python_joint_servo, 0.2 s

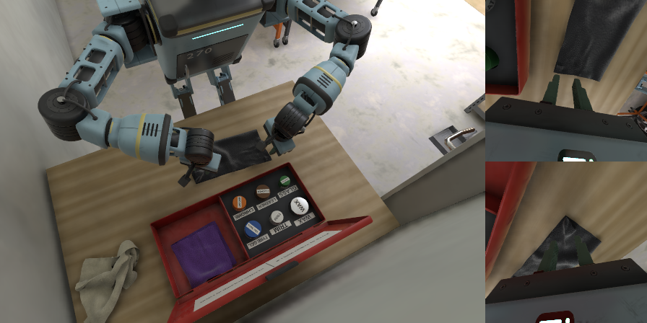R joints 124 42 -106 105 -79 83 101, 462 -202 893, -17 0 -99, -64 -76 11, 32. L joints 124 17 -106 87 109 -78 -24, 488 41 896, -18 -5 -98, -98 1 18, 26. Torso joints 404. Base. Camera 838 -279 1690, -38 24 -89, 44 90 5
right.servo_j([2.167, 0.731, -1.848, 1.831, -1.378, 1.445, 1.759])
right.gripper.move(0.032)
left.servo_j([2.167, 0.295, -1.850, 1.526, 1.902, -1.358, -0.420])
left.gripper.move(0.026)
torso.move(0.404)
base.move(0.000, 0.000, 0.000)

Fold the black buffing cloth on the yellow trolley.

right.servo_j([2.170, 0.708, -1.834, 1.884, -1.412, 1.433, 1.700])
right.gripper.move(0.037)
left.servo_j([2.182, 0.403, -1.821, 1.645, 1.882, -1.300, -0.406])
